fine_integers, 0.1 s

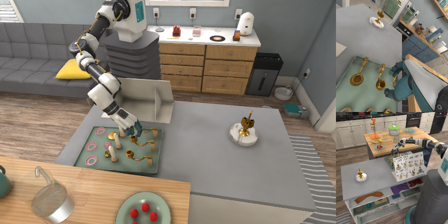R 395 -668 140, 1 0 -100, 100 8 1, 42, tips 15 18 124, 24 75 126, 7 76 126, -10 40 66, -22 39 59. Base. Camera 816 -1114 798, -34 65 -68, 90 44 -3
39533,-66786,14036,21315,22990,105,4193,1507,1841,12444,2375,7504,12559,658,7565,12562,-1017,4004,6618,-2159,3876,5936,0,0,0

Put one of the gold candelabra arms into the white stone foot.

38972,-66338,12028,21146,23222,-56,4183,1520,1812,12446,2370,7577,12555,655,7577,12558,-1045,4058,6586,-2109,3876,5972,0,1,-2
